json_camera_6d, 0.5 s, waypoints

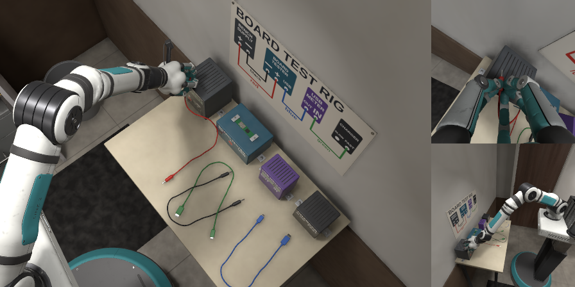R -80 -207 1396, 53 -11 84, 43 89 -15, 8, tips 0 -12 145, 10 -4 144, 6 8 144, -6 13 146, -13 -8 145. Base. Camera 1369, -1 -39 -92
{"arm": {"position": [-0.080, -0.207, 1.396], "rotation": [0.728, -0.444, -0.522, 0.431, 0.889, -0.155], "gripper": 0.008, "thumb": [0.000, -0.012, 0.145], "index": [0.010, -0.004, 0.144], "middle": [0.006, 0.008, 0.144], "ring": [-0.006, 0.013, 0.146], "little": [-0.013, -0.008, 0.145]}, "base": [0.000, 0.000, 0.000]}

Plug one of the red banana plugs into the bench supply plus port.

{"arm": {"position": [-0.080, -0.206, 1.403], "rotation": [0.727, -0.444, -0.524, 0.431, 0.889, -0.154], "gripper": 0.000, "thumb": [0.000, -0.009, 0.144], "index": [0.007, -0.002, 0.142], "middle": [0.004, 0.005, 0.142], "ring": [-0.004, 0.006, 0.142], "little": [-0.009, -0.003, 0.142]}, "base": [0.000, 0.000, 0.000]}
